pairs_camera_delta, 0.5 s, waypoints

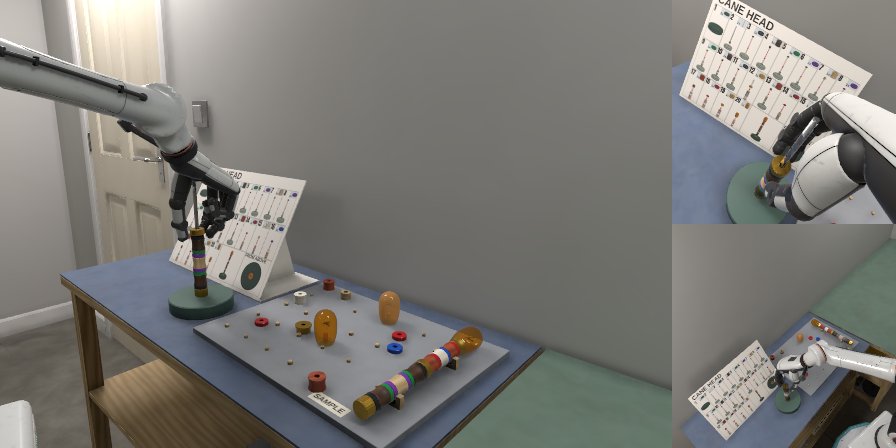R -298 12 1000, -22 91 35, 57 -17 80, 40, tips 21 36 176, 34 97 178, 9 97 178, -14 58 94, -30 56 84. Base. Camera 429, 0 -97 -24

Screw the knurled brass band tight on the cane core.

position x=+2 y=-1 z=+2 rotation rx=+0.9 ry=-31.4 rz=-6.9 thumb thumb_x=+0 thumb_y=+0 thumb_z=+0 index index_x=+0 index_y=+1 index_z=+0 ring ring_x=+0 ring_y=+0 ring_z=-1 little little_x=+0 little_y=+0 little_z=+0 | base forward=+0 left=+0 turn_left=+0.0
